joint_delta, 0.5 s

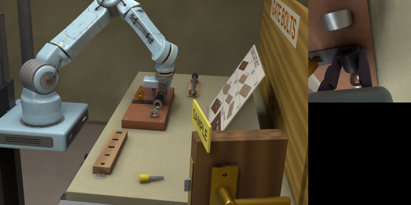R joints -51 49 -67 113 41 77 22, 516 85 51, -1 16 -99, 100 1 -1, 32. Torso joints 477. Camera 669 -1487 610, -11 93 -34, 99 13 2

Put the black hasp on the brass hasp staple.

R498500499500500498502515
